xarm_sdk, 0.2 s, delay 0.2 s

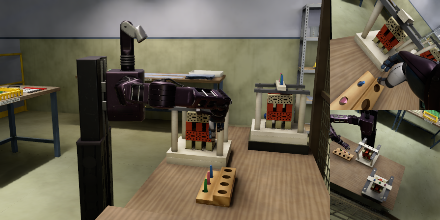R 416 -187 185, 0 0 -100, 4 100 0, 23, tips 13 22 104, 20 58 106, 5 57 105, -8 34 55, -18 33 50. Base. Camera 241 -1512 586, -1 98 -21, 100 2 0
arm.set_servo_cartesian([416.4, -186.9, 185.0, 180.0, -0.2, 177.6])
arm.set_gripper_position(246)
arm.move_thumb(12.8, 21.7, 104.0)
arm.move_index(19.6, 57.7, 105.6)
arm.move_middle(5.0, 57.5, 104.8)
arm.move_ring(-8.4, 33.7, 55.3)
arm.move_little(-17.9, 32.6, 49.8)
base.move(0.0, 0.0, 0.0)

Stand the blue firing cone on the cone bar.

arm.set_servo_cartesian([413.4, -195.3, 101.2, 180.3, 0.3, 192.4])
arm.set_gripper_position(280)
arm.move_thumb(12.8, 19.4, 104.2)
arm.move_index(19.6, 58.7, 105.5)
arm.move_middle(5.0, 59.2, 105.1)
arm.move_ring(-8.4, 33.7, 56.3)
arm.move_little(-17.7, 32.6, 49.8)
base.move(-0.1, 0.1, 0.0)
